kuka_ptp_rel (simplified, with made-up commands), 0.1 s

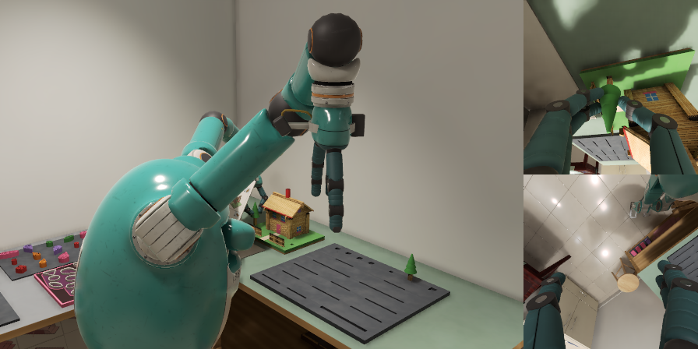R joints 143 16 84 86 49 115 4, 307 -437 525, 0 0 -100, 0 100 0, 126, tips 0 -75 146, 12 74 147, -12 74 147. L joints 54 109 -110 56 -11 70 -48, 192 725 85, 14 -31 -94, 91 41 1, 20, tips 0 19 146, 12 -18 147, -12 -18 146. Torso joints 474. Base. Camera 200 -1184 789, 1 96 -28, 100 -1 0

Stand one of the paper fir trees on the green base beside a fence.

L: PTP_REL {A1 -0.54, A2 -0.57, A3 -0.32, A4 -0.68, A5 1.27, A6 0.21, A7 -0.32}
L: GRIP(4.7)
